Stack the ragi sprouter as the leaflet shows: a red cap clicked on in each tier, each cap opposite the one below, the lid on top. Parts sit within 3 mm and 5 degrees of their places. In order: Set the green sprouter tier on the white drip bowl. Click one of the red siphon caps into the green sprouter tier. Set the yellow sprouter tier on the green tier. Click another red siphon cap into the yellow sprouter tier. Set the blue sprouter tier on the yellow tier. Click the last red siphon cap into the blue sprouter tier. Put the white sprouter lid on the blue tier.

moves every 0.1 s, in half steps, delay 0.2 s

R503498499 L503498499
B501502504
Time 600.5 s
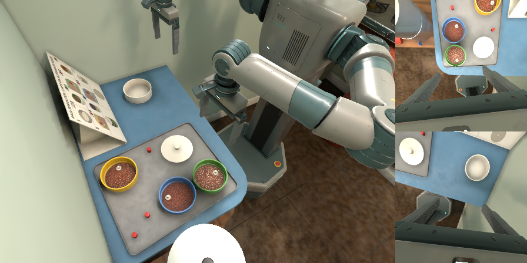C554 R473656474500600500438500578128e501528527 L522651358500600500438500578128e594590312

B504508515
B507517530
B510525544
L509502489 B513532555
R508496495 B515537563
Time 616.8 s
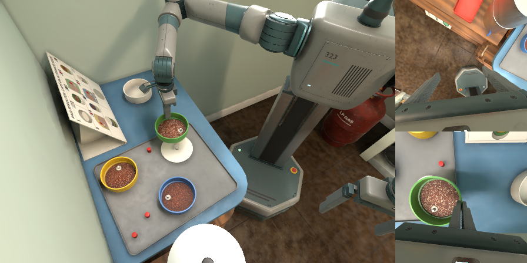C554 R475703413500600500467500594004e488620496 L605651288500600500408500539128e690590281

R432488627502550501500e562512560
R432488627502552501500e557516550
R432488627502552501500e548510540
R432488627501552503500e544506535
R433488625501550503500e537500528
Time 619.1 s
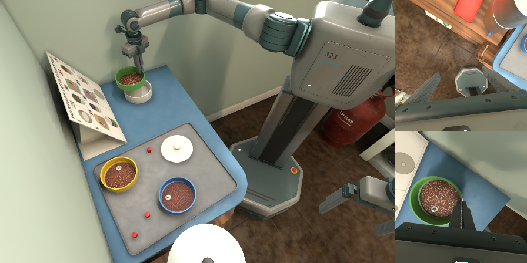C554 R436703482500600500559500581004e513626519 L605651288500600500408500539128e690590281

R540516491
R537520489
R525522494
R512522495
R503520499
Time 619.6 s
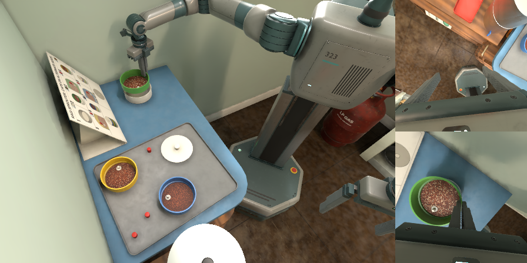C554 R442705480500600500559500581004e516627522 L605651288500600500408500539128e690590281

R502518501
R502514501
R503510502
R502506501
hold
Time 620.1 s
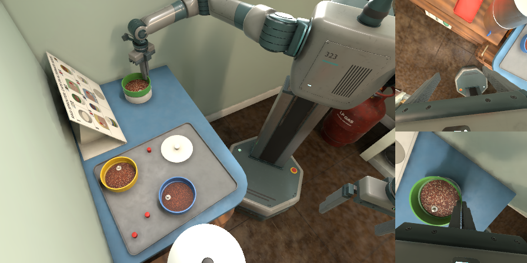C554 R443711480500600500559500581004e516628521 L605651288500600500408500539128e690590281

hold
hold
R503496502500500500518
hold
hold
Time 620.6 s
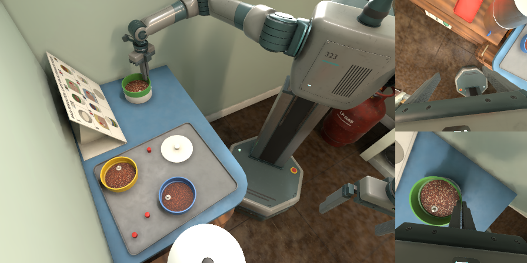C554 R443712480500600500559500581006e516628521 L605651288500600500408500539128e690590281

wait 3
R503482499e500500500
R504464498e499492502
R504440489e497486501
R505428475500502500509e492482498
R509438445
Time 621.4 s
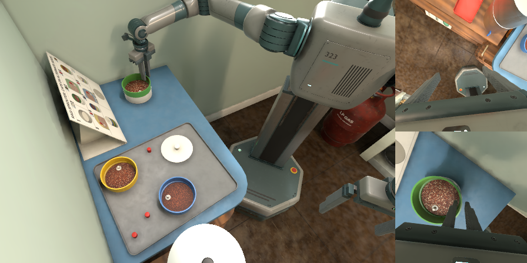C554 R443709480500600500559500581022e516628522 L605651288500600500408500539128e690591281

R513462415500500500500
R517488387
R519504372e442500457
R522512364e437504449
R523514363e430504438
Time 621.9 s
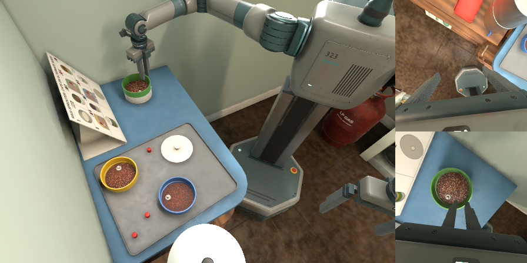C554 R445699466500600500559500581022e512624519 L605651288500600500408500539128e690590281

R523512363e427494431
R522512364e425486426
R522512364e425482419
R523514363e424480409
R523514363
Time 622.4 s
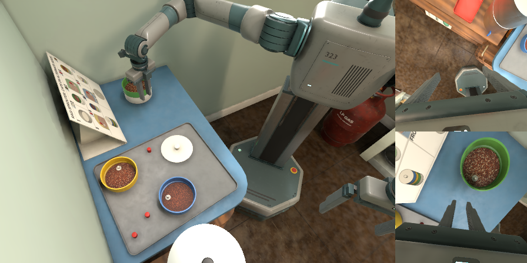C554 R449702435500600501559500581031e496624505 L605651288500600500408500539128e690590281

R523514363
R522514364
R521516366
R521520373
R520526387
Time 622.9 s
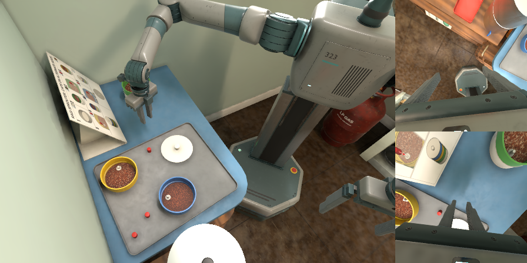C554 R454706404500600501559499581031e479617482 L605651288500600500408500539128e690590281

R517524412
R512520440
R508512470
hold
hold
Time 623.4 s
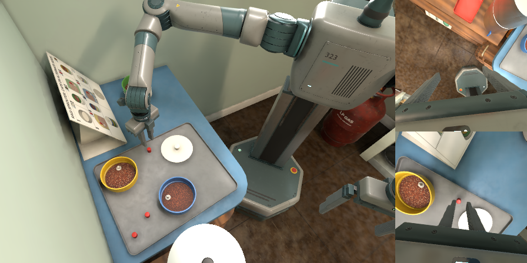C554 R457711381500600501559499581031e470611458 L605651287500600500408500539128e690590281

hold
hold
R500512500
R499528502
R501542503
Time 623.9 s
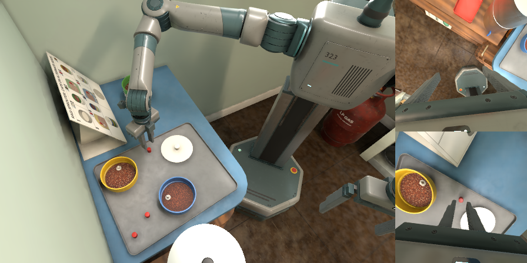C554 R458712379500600500559500581031e470611456 L605651288500600500408500539128e690590281

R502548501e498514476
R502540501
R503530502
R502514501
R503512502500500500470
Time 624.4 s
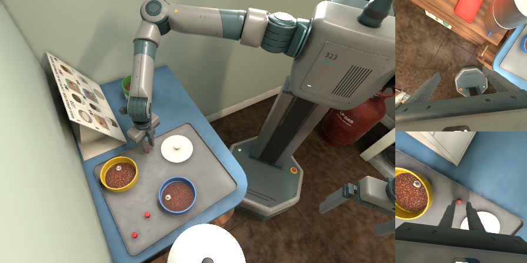C554 R457720379500600500559500581031e469613453 L605651288500600500408500539128e690590281

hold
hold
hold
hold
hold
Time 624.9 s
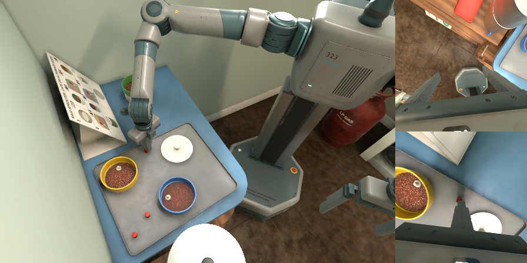C554 R457722378499600499559501581000e469613453 L606651288500600500408500539128e690590281

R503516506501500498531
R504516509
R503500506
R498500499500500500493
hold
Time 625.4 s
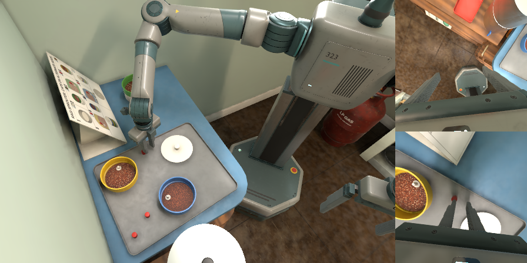C554 R457722379499600499559501581030e469613453 L606651288500600500408500539128e690590281

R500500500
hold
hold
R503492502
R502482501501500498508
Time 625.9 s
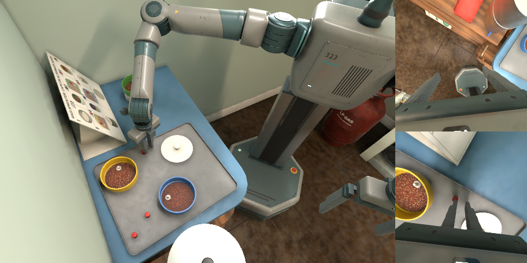C554 R457722378499600499559501581023e469613453 L605651288500600500408500539128e690590281

R497468498
R491458492501500498500
R483456490501500498500
R479460485
R482472487
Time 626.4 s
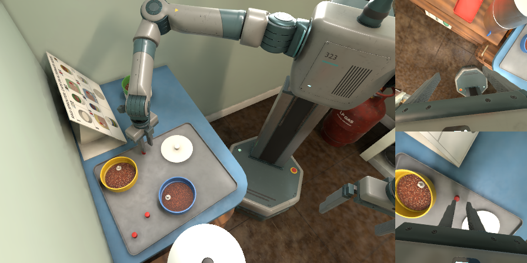C554 R456718378500600500559500581031e469612454 L605651288500600500408500539128e690590281

hold
hold
hold
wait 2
R501498503
R502498504
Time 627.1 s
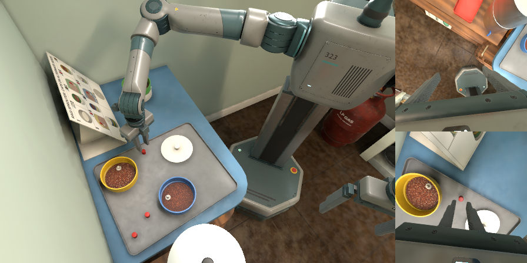C554 R453713376500600500559500581031e469612453 L605651288500600500408500539128e690590281

hold
hold
hold
R499512502
R495526504
R495542504
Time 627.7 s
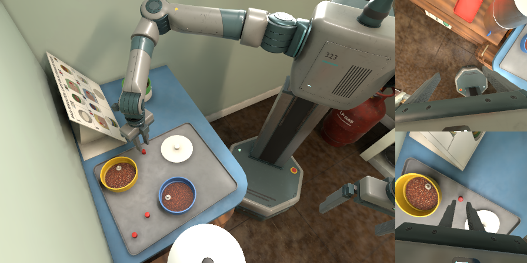C554 R453713376500600500559500581031e469612453 L605651288500600500408500539128e690590281

R501546503
R502542501
R502528501
R503514502
R503504499
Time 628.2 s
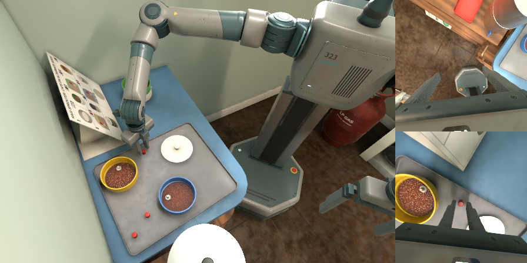C554 R452722377500600500559499581031e469613450 L605651288500600500408500539128e690590281

hold
R502498501
hold
R503498502500500500469
hold
hold
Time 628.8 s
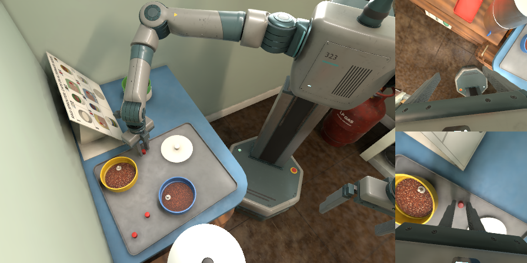C554 R452724377500600500559500581031e468614449 L605651288500600500408500539128e690590281

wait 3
R501482503
R499466509
R496448530
R494440557
R487442590
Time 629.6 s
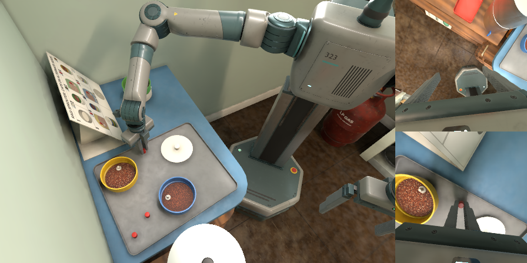C554 R452722377500600500559500581017e469613450 L605651288500600500408500539128e690590281

R483448613
R480456630
R479460634e550514615
R479460634e555522611
R481460635
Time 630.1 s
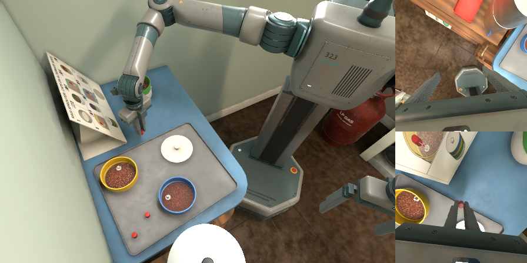C554 R448710397500600500559500581017e475613473 L605651288500600500408500539128e690590281

R481462635
R480462637
R480462637e559510577
R479466634e559512569
R481478628e555508560
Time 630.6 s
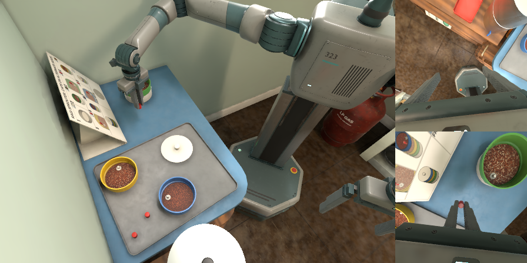C554 R443701427500600499559500581017e489617497 L605651288500600500408500539128e690590281

R483492615e544508544
R487506590
R491512562
R497510533
R499504513
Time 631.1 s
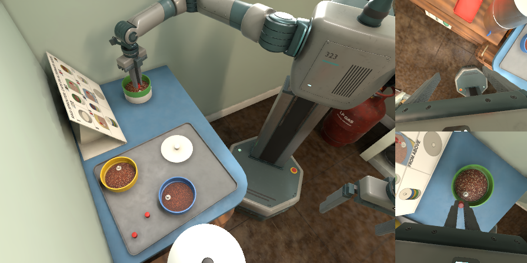C554 R438698452501600500559500581017e501620511 L605651288500600500408500539128e690590281

hold
hold
hold
R503516502
R503536502
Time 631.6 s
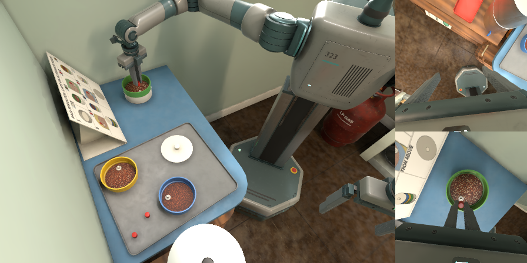C554 R437700458500600500559500581017e502620512 L605651288500600500408500539128e690590281

R502546501
R503542499499500502500
R503534499
R502526501
R502522501e498510496
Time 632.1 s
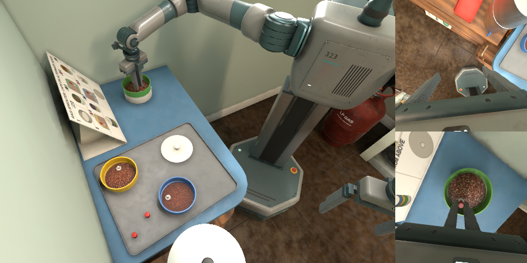C554 R437708458500600500559500581017e501620511 L605651288500600500408500539128e690590281

R502522501e498510496
R503522502e498510496
R503518502
R503516502
R502514504
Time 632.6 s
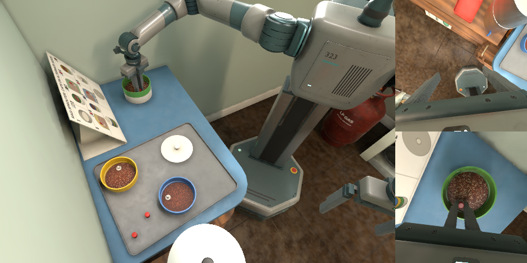C554 R437712458500600500559500581017e501622510 L605651288500600500408500539128e690590281

R502504504
R502494504
R502490504
hold
hold
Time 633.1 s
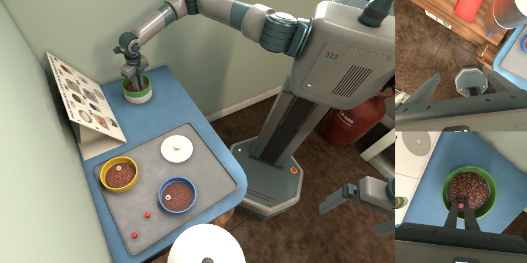C554 R437713458500600500559500581017e501622510 L605652288500600500408500539128e690591281

R504494500
hold
hold
R502500501
R502504501
hold
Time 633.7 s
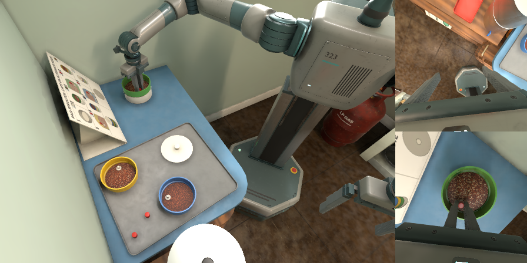C554 R437712458500600500559500581017e501622510 L605651288500600500408500539128e690590281

R503500499500500500514
R503498499500500500508
hold
hold
hold
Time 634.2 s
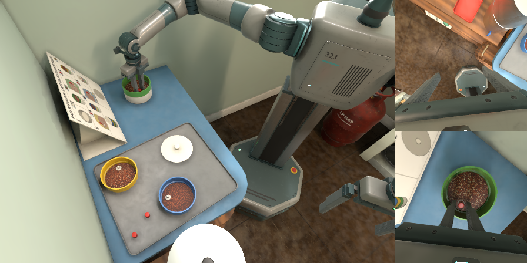C554 R437713458500600500559500581025e501622510 L605651288500600500408500539128e690590281

hold
R503478502
R503458499
R503432488500498500500e498494499
R502422469500494500504
R500436433500488500500
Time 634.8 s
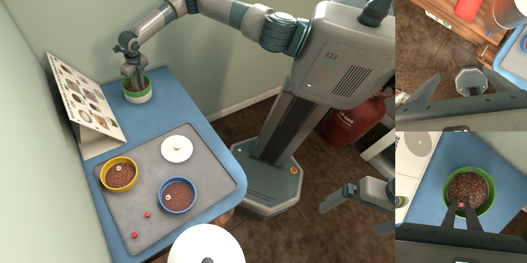C554 R437710458500600500559500581025e501621511 L605651288500600500408500539128e690590281

R500460398500482500500
R500486370500476500500e433490428
R499500356500474500500e426492413
R499508351500474500500
R499508351500474500500
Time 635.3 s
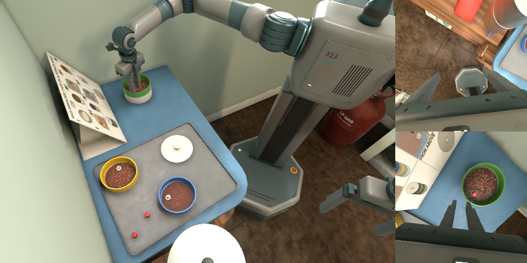C554 R437698441500600500551500586029e494618504 L605651288500600500408500539128e690590281

R500510349500472500500
R500508349500472500500
R500510349497472501500
R499508348497474501500
R500508349497474501500
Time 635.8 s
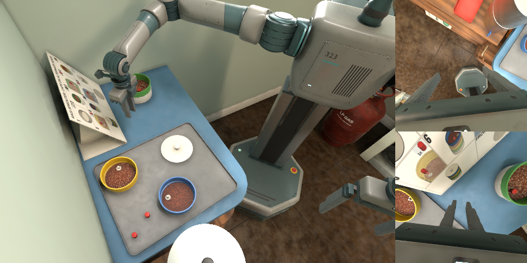C554 R436701411500600501533499594029e477613479 L605651288500600500408500539128e690590281

R500508349499474502500
R500508349499472502500e475488346 Le496504500
R500510349499472502500e482490341
R497508347499474502500e491496337
R499510351499474502500e505504338
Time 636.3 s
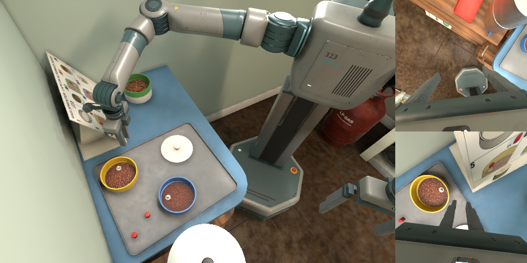C554 R436703376500600500513499599029e468610447 L605651288500600500408500539128e690590281

R501516357497474501500
R500522370497476501500
R501524399499482502500
R501522431499488502500
R501514466
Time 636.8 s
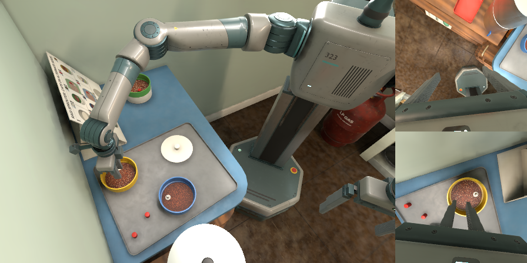C554 R435708340501600500490500600029e469611413 L605651288500600500408500539128e690590281

hold
hold
hold
hold
R502512501
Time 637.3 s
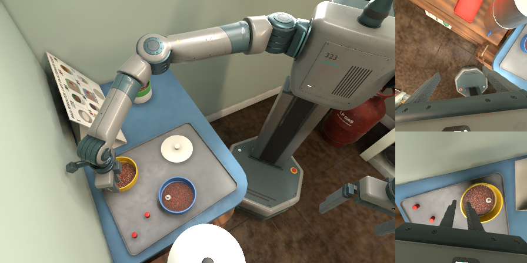C554 R435711331500600500485500599029e472615403 L605651288500600500408500539128e690590281

R500526500
R502540501
R503542499
R503536502
R502526501
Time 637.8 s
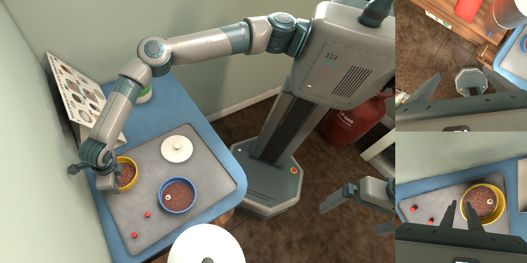C554 R435715330500600500485500599029e472617401 L605651288500600500408500539128e690590281

R502514501
hold
hold
hold
R503498502500500500472
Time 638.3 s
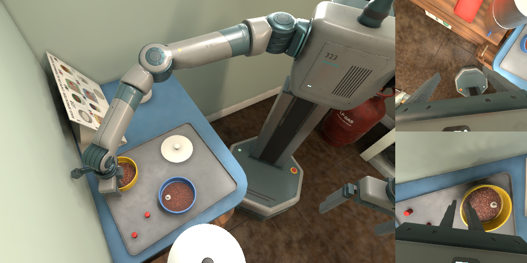C554 R435721330500600500485500599029e473621400 L605651288500600500408500539128e690590281

hold
hold
hold
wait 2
R505482508e500486500
R509466517500498500500
